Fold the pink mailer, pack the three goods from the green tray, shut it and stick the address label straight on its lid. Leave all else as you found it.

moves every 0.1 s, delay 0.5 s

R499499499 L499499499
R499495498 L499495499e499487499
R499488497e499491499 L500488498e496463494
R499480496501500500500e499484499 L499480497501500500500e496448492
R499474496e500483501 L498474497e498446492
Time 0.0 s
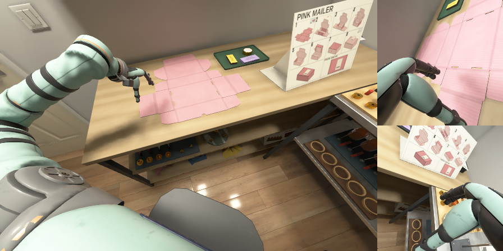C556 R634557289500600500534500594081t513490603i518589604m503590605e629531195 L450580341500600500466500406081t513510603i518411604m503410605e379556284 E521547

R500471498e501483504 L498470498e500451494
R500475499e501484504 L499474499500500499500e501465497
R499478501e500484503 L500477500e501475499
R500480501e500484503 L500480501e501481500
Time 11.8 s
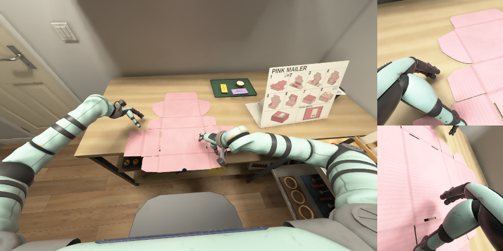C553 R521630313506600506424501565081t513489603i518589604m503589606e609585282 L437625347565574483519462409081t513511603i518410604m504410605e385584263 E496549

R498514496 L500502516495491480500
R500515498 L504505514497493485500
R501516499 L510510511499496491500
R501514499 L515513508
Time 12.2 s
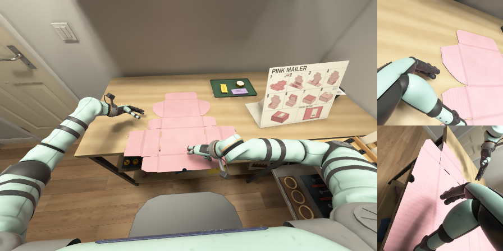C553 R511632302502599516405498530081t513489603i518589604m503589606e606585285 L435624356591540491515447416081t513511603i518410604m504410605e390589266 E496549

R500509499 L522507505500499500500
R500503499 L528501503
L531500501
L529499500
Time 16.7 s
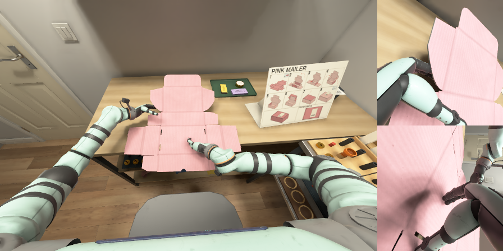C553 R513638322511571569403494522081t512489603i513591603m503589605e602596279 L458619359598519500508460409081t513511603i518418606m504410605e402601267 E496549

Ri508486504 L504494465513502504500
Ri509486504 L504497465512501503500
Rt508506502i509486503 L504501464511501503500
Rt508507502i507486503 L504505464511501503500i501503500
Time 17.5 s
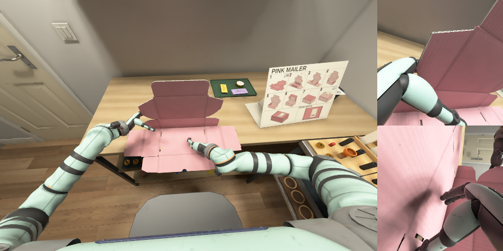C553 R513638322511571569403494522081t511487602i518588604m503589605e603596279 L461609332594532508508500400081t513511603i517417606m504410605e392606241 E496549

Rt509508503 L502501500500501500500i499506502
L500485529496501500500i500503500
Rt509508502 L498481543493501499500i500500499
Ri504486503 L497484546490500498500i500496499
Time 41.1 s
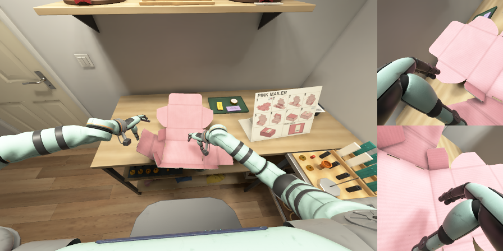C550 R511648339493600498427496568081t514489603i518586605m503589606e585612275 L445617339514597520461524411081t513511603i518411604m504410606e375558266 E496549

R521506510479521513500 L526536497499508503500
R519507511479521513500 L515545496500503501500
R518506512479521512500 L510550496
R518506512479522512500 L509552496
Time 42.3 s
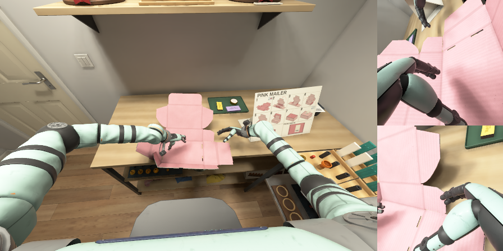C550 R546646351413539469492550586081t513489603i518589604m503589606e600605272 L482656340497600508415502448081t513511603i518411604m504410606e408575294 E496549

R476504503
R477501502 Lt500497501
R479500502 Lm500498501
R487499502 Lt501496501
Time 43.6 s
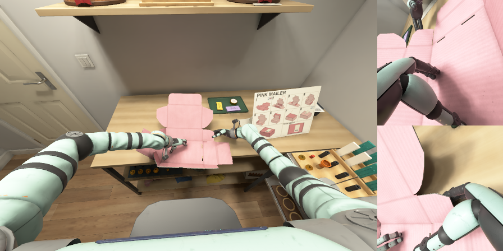C550 R534655360404523482502567575081t513489603i518589604m503589606e588608281 L483666342498600510415503447081t512513602i518411604m504411605e413582294 E496549

Lm499495501
hold
Lt502492503
hold
Lt502491502
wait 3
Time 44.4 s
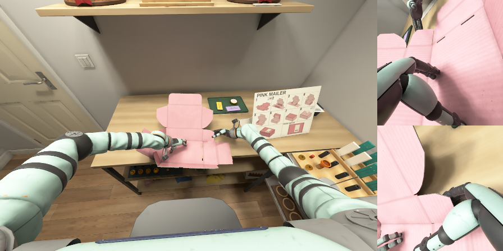C550 R533655360404523482502566575081t513489603i518589604m503589606e587608282 L483666342498599510415503447081t512512603i518411604m503411605e413582295 E496549

R502493495502496496500 Lt502491502
R503486488505493492500 Lt502492502
R500486485506491489500 Lt502493501
R497488486507490487500 Lt502495501
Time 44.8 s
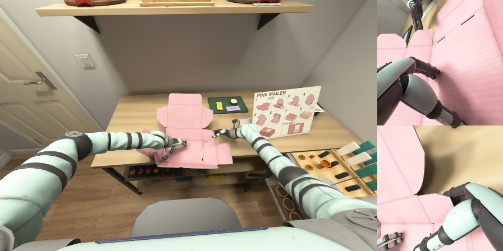C550 R533655360404523482502566575081t513489603i518589604m503589606e587608282 L483666342498599510415504447081t512512603i518411604m503411606e413582295 E496549

R495490487507490487500 Lt502495500m500496500
R493492488507490487500e509496497 L499511501499500500500
R492493490507491486500i501499501
R491494491508492486500i501498501 Lt502494502
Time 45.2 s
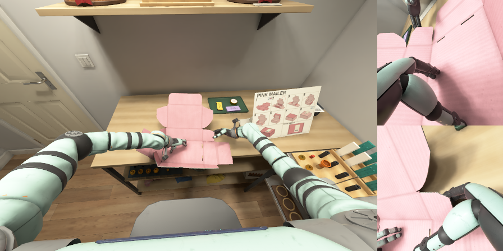C550 R534652357407530478502563577081t513489603i518589604m503589606e592607279 L483666342498600510415503447081t513511603i518411604m503410606e413582295 E496549

R490495492509492486500i501497501
R489496494508493486500i501496501 Lm499497500
R488497495508494486500
R487497495509494486500
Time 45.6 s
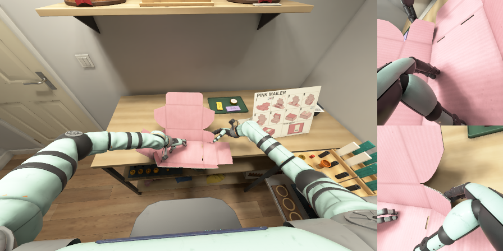C550 R533648350419551470502553585081t513489603i517590603m503590606e598605277 L483666342498600510415503448081t513511602i518411604m504410606e413582295 E496549

R487498495509494485500i501496501 Lt501493501m499495499
R486499496509495485500i501495501
R484500497509496485500i501494501
R482502499509496485500i501494502
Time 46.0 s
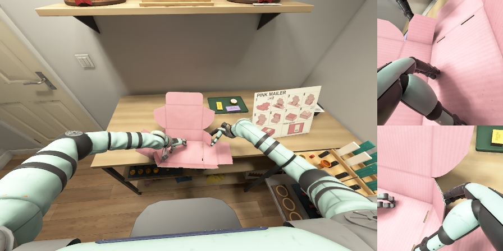C550 R529647346436571470503541591081t513489603i517590604m503590606e600603278 L483666342498600510415503448081t513512602i518411604m504411605e413582295 E496549

R481504501510497485500i500493502
R479505504511497485500i500493502 L499510501m500497501
R477508507510498485500i500496501 Lt502494502
R479509508509499487500
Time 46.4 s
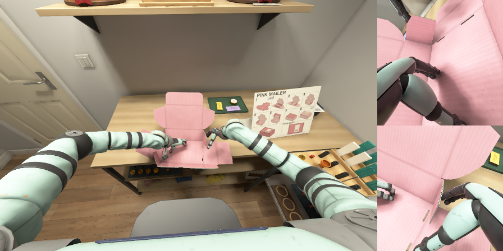C550 R524647343456587478503526596081t513489603i518587604m503590606e597603280 L483666342497600509415503447081t512512602i518411604m503410605e413582295 E496549

R496497502502500498500
R515482496494500508500i501501500
R523473493492500511500i501502499
R523471492494500510500i500502499
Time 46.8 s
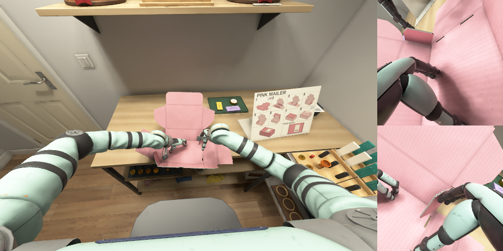C550 R517648344478597491502509600081t513490603i518579606m503590606e588606283 L483666342497600509415502447081t513511602i518411604m503410604e413582295 E496549

R518482487501498505500i500508498 Lm499496501
R512494480507495499500i500509498 Lt501494501
R510501476511494496500i500508498 Lm499496501
R509505475513495494500
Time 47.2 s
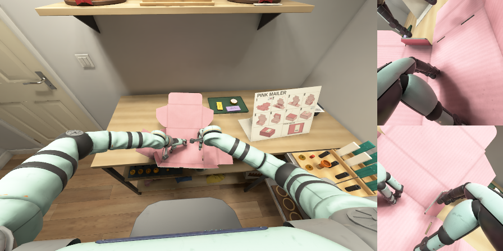C550 R515647344483598495502506600081t513490603i518578607m503590606e586607284 L483666342498600509415503447081t513512602i518411604m504410605e414582295 E496549

R509507474514495494500
R508507473514494494500
R508507473514494494500e515500471 Lm499497500
R508507474514494494500e515498472
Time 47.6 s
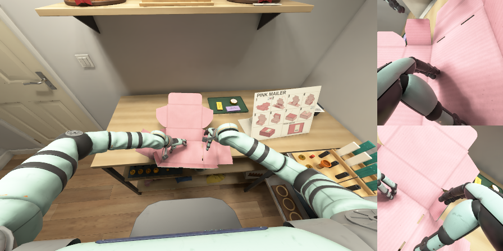C550 R523639337476597495498504600081t513490603i518585605m503590606e597605278 L483666342498600509415503448081t513512602i518411604m504410605e413582295 E496549

R506510476512495494500e511500472
R504515479510496495500e506501475
R500521485507497497500e501503482
R495527492504498499500e495507489
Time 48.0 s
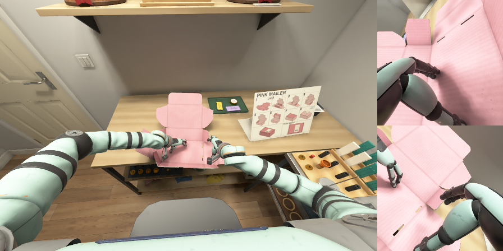C550 R527641326484598515489483598081t513490603i518589604m503590606e604608265 L483666342498600509415503448081t513511602i518411604m503410606e413582295 E496549

R493532497e490510494 Lm499498500
R492532500500500500500e488511497 Lm500498500
R495520501
hold
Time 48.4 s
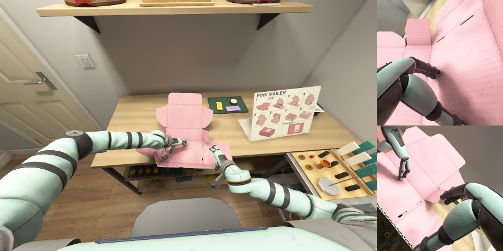C550 R530645315490594533480466592081t513490603i518589604m503590606e609608253 L483666342498600509415503448081t512511602i518411604m503410605e413582295 E496549

R500500502
Lt502494501
hold
hold
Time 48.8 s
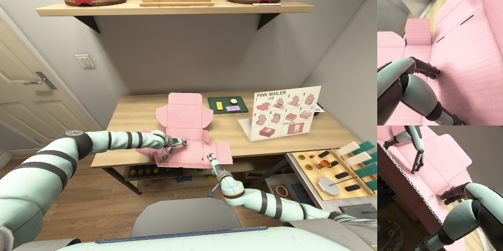C550 R527658312491592537478462590081t513490603i518589604m503590606e605611250 L483666342498600509415503447081t512512602i518411604m503410605e413582295 E496549

R500500503 Lt502495501
Lm500499501
R500500503
hold
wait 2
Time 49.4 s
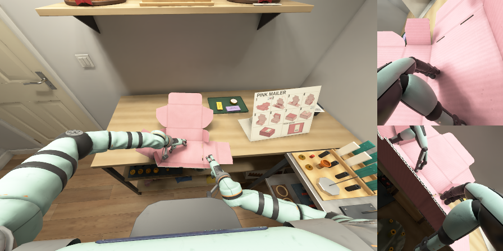C550 R527660312491593537478462590081t513490603i518589604m503590606e605612249 L483666342497600509415503447081t513511602i518411604m503410605e413582295 E496549

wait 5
R507495515 Lm500499501
R512489528500501500500
R509484531500502500500
R504481530500503500500e499494520
R495480528500503500500 Lm500500501
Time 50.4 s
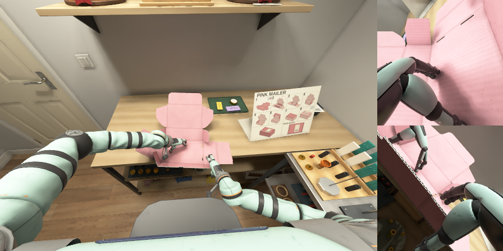C550 R527660312491593537478462590081t513490603i518589604m503590606e604612250 L483666342498600509415503447081t513512602i518411604m503410605e413582295 E496549

R487481527500503500500
R479485522500504499500
R473489517499506500500
R470494510499509500500t502502501e461520507
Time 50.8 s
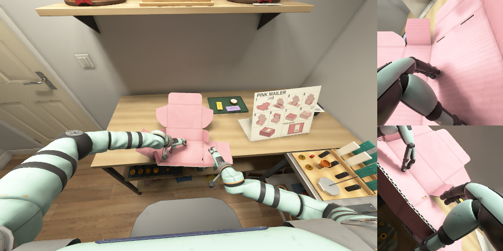C550 R530655322491592537480462590081t513489603i518589604m503590606e606610255 L483666342498600509415503447081t513512602i518411604m503410605e413582295 E496549

R470500503500512500500e455522500 Lm500500502
R472506495500514500500t503502501e452522490
R477508491500514500500e457518485
R496497499500503500500t504500500 Lm499500501
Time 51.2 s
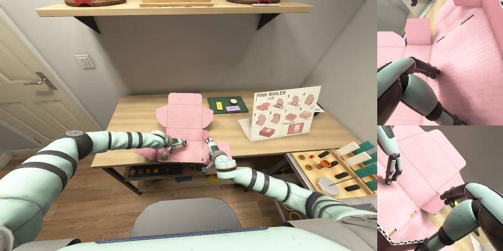C550 R523648332494592538485462591081t511488603i518589604m503590606e599612263 L483666342498600509415503447081t513512602i518411604m504410605e413582295 E496549

R515484509500491500500
R526474510501489500500
R531471505503493501500t500498500e539483503
R537482498506501502500t499499500e536487488
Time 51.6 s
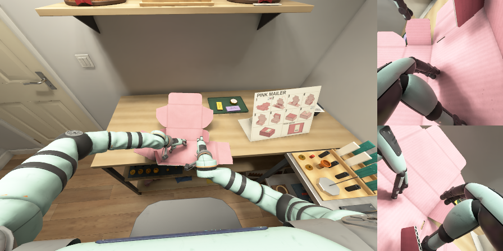C550 R512648331500593537502463593081t511491604i518589604m503590606e581620262 L483666342498600510415503448081t513512602i518411604m504410606e413582295 E496549

R542496492509508503500t498499500e531492473
R544505489511512503500e526494464
R543510488513512503500e521495462
R537514488515510503500e515496464
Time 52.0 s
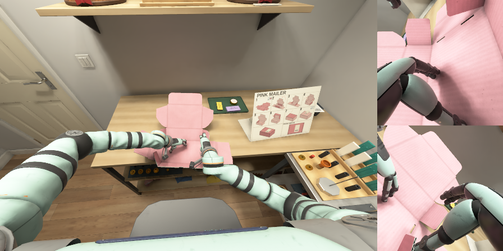C550 R518640333497592539493461592081t515491604i518589604m503590606e586618263 L483666342498600509415503448081t513512602i518411604m504410605e413582295 E496549

R531519487516509502500e508498467
R525523485517507501500e502500471
R520525484517505501500e497502475
R518527486516504500500e492505480
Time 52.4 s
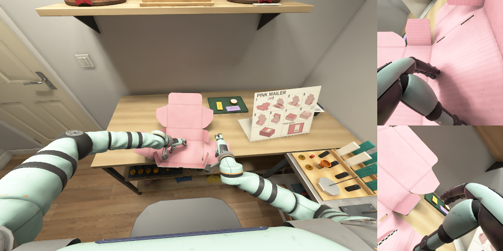C550 R536638330498585552506448585081t513489603i518589604m503590606e600614254 L483666342498600509415503448081t513512602i518411604m503410605e413582295 E496549

R515527489514504500500e489507487
R509529496508502500500 Lm500500501
R505529503503501500500 Lm500500501
R502518504 Lm500501500
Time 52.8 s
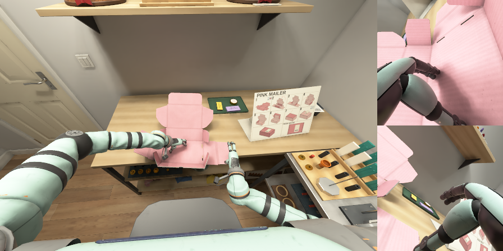C550 R549646324502570571517429569081t513489603i518589604m503590606e605612240 L483666342498600510415503448081t513512602i518411604m503410605e413582295 E496549

hold
hold
Lm500500501
hold
